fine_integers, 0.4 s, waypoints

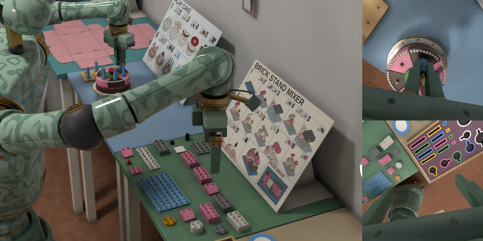R 603 -356 339, 0 0 -100, 0 -100 0, 110. L 371 565 124, 1 -1 -100, 76 -65 1, 10. Base. Camera 461 -1454 1081, 6 86 -51, 100 -6 1
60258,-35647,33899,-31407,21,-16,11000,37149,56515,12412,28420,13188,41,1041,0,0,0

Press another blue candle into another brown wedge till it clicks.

60359,-35559,33865,-31416,21,2,11000,37192,56580,11268,28420,13185,41,40,21,1,-1
